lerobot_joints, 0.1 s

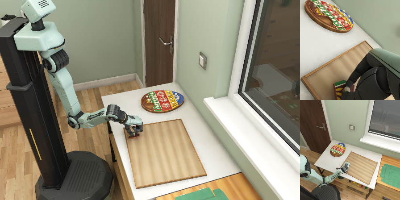R joints 23 4 123 32 -104 -45, 501 -55 790, 1 0 -100, 81 59 1, 3, tips 19 39 148, 21 71 151, 8 52 89, -13 48 80. Torso joints 530. Base. Camera 762 -1345 2025, -10 79 -60, 99 11 -2
{"j1.pos": 23.5, "j2.pos": 4.2, "j3.pos": 123.3, "j4.pos": 32.5, "j5.pos": -103.7, "j6.pos": -44.7, "grip.pos": 3, "thumb_x.pos": 19.3, "thumb_y.pos": 39.4, "thumb_z.pos": 148.5, "index_x.pos": 21.2, "index_y.pos": 70.9, "index_z.pos": 150.8, "middle_x.pos": 8.3, "middle_y.pos": 52.2, "middle_z.pos": 89.4, "ring_x.pos": -13.3, "ring_y.pos": 48.4, "ring_z.pos": 79.8, "t1.pos": 529.5, "forward.pos": 0.0, "left.pos": 0.0, "turn_left.pos": 0.0}

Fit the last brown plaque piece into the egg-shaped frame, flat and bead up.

{"j1.pos": 23.5, "j2.pos": 4.2, "j3.pos": 123.3, "j4.pos": 32.5, "j5.pos": -103.7, "j6.pos": -44.7, "grip.pos": 0, "thumb_x.pos": 20.3, "thumb_y.pos": 43.4, "thumb_z.pos": 147.5, "index_x.pos": 22.2, "index_y.pos": 65.9, "index_z.pos": 148.8, "middle_x.pos": 8.3, "middle_y.pos": 52.2, "middle_z.pos": 88.4, "ring_x.pos": -13.5, "ring_y.pos": 49.1, "ring_z.pos": 79.0, "t1.pos": 529.5, "forward.pos": 0.0, "left.pos": 0.0, "turn_left.pos": 0.0}
